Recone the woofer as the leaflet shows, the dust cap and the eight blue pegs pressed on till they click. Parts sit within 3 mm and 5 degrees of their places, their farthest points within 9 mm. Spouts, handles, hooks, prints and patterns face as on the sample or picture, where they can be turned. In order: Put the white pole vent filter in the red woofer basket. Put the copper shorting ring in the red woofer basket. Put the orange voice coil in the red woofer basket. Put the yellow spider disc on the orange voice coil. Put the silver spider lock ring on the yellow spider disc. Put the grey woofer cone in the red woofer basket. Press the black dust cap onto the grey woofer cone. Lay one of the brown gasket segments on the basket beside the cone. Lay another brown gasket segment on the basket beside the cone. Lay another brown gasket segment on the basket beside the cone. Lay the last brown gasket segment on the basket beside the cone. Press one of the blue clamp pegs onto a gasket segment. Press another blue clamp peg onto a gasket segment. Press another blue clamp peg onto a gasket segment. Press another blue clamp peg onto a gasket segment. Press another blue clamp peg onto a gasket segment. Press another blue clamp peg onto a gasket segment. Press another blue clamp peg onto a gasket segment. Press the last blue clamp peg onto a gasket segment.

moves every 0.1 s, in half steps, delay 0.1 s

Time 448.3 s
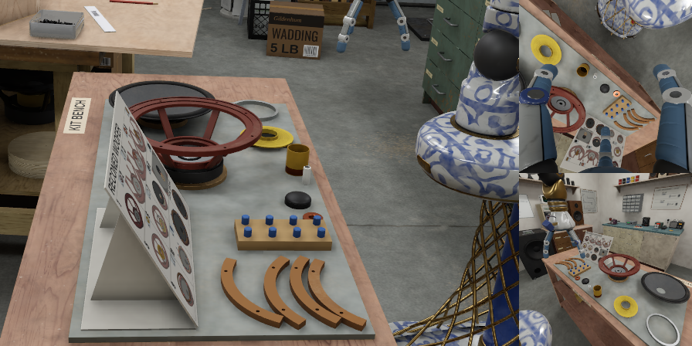C526 R558615657499600500528500404142t500418647i571541647m429541647e634542685

B546512468
B545512469
R501498502 B542511470
B539510473
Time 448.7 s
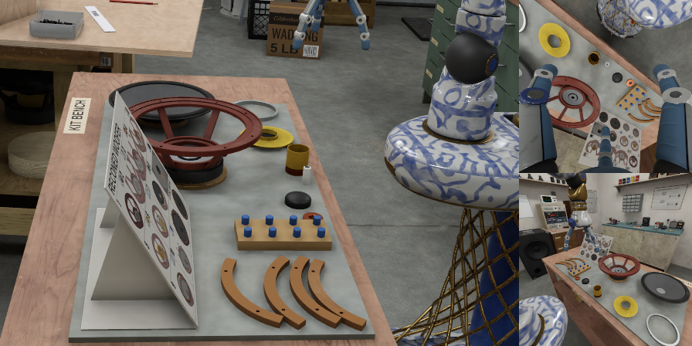C526 R540615656499600500520500402142t500418647i571541647m429541647e620542678

B534509476
B529508479
B524507483
B519506487
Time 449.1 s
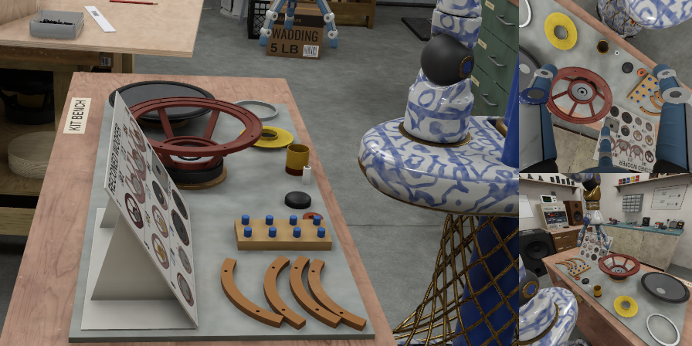C526 R524615656500600500513500401142t500418647i571541647m429541647e604542672

B512504492
B505502496
hold
hold
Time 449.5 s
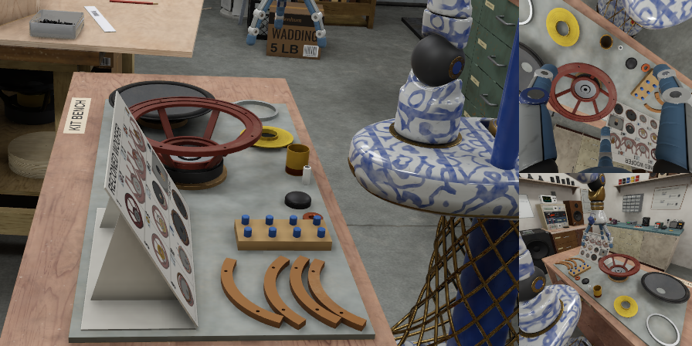C526 R521615657500600500511500401142t500418647i571541647m429541647e601542670

hold
R506522498t500502500i499499500m501499500
R514546496500502500500t500507500i494497500m506497500
R521570493500510500500t500512500i490494500m510494500
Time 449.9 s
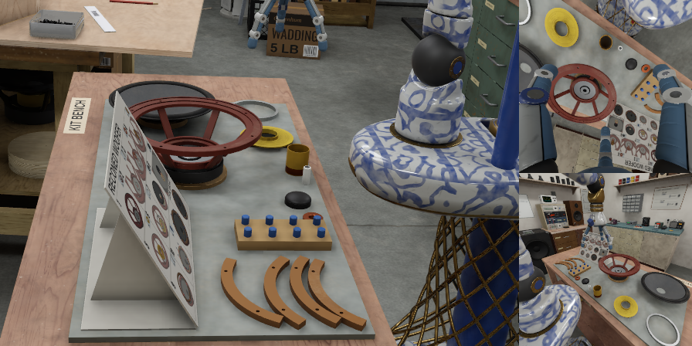C526 R523620656500600500511500401142t500421647i569540647m431540647e601542671

R527588491500520500500t500511500i490495500m510495500
R530598490500528500500t500509500i491495500m509495500
R531600491500530500500t500506500i491495500m509495500
R531602491500532500500t500505500i491494500m509494500
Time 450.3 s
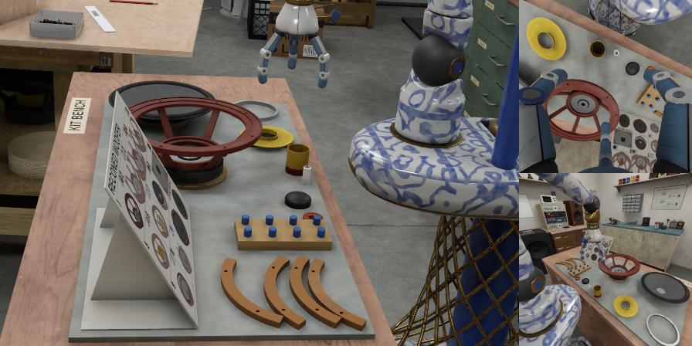C526 R528637654500600500495500400118t500433647i558534647m442534647e601542670

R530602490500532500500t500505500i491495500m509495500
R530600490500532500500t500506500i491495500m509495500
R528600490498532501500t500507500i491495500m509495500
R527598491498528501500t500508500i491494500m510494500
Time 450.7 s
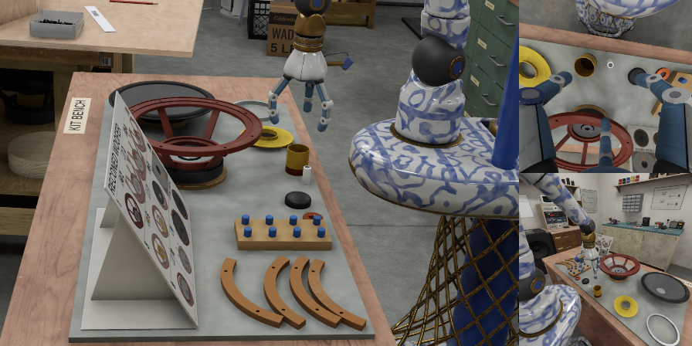C526 R534660652500600500471500404098t500439647i547528647m453528647e595543665

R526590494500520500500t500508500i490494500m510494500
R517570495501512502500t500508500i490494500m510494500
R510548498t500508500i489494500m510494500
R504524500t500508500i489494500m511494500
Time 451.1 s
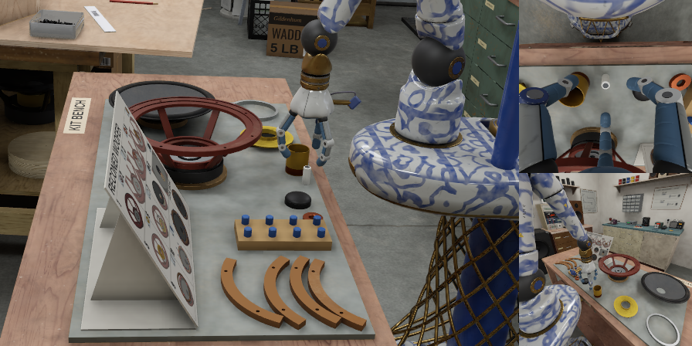C526 R539679651499600500458500409071t500450647i535520647m465520647e581546655

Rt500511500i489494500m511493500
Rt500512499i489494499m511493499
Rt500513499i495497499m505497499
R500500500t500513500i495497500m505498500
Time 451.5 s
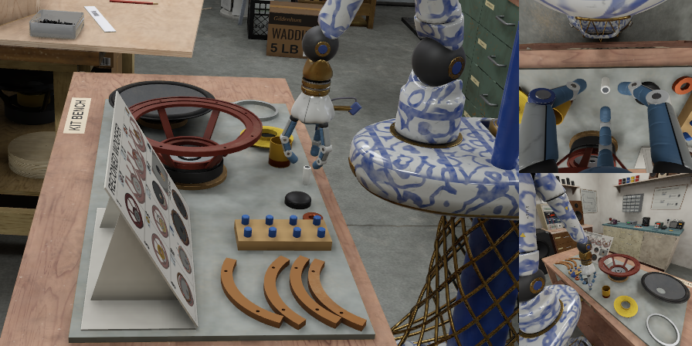C526 R539680651499600500459500409046t500462647i524514647m476513647e580547655

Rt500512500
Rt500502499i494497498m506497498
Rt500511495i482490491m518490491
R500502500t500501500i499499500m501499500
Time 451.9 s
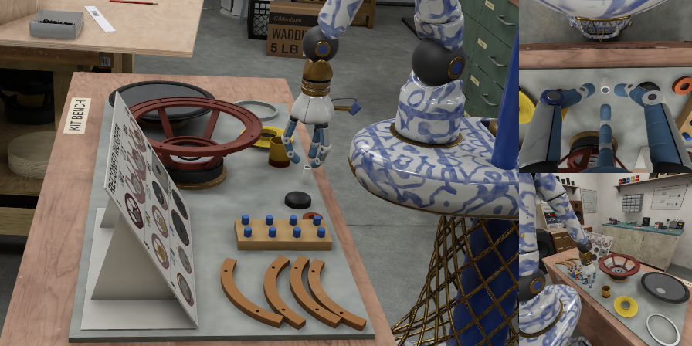C526 R539680651499600500459500409027t500474645i516510645m484510645e580547655

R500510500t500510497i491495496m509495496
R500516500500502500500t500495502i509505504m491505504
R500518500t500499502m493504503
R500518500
